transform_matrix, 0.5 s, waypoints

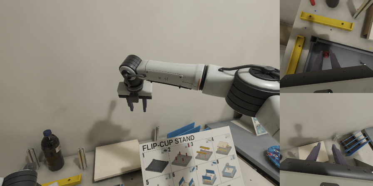R 683 -153 1122, 53 -21 -82, -38 -93 0, 50. L 484 223 845, 27 13 -95, 42 -91 0, 26. Base. Head -15 19. Camera 160 -24 1385, 91 -24 -33, -25 -97 0
right matrix: 0.759 -0.376 0.531 0.683 -0.310 -0.927 -0.212 -0.153 0.572 -0.003 -0.820 1.122; gripper: 0.050
left matrix: 0.865 0.423 0.269 0.484 0.403 -0.906 0.129 0.223 0.298 -0.003 -0.955 0.845; gripper: 0.026
base: 0.000 0.000 0.000
head: -0.255 0.331

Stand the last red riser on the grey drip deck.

right matrix: 0.760 -0.376 0.531 0.683 -0.310 -0.927 -0.213 -0.153 0.572 -0.003 -0.821 1.122
left matrix: 0.866 0.423 0.267 0.484 0.403 -0.906 0.128 0.223 0.296 -0.003 -0.955 0.857; gripper: 0.050
